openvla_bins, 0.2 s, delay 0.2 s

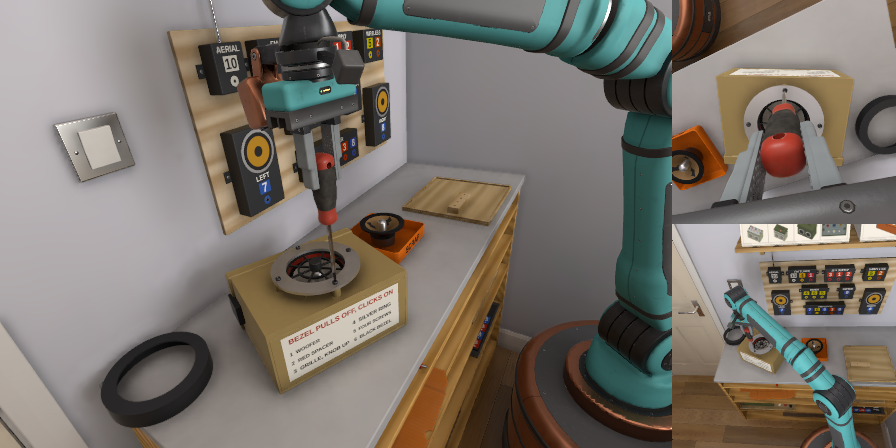R -18 -65 473, 11 88 46, -70 39 -59, 30. Camera 1301, -10 -88 -46

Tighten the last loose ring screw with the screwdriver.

128 127 128 120 53 90 49
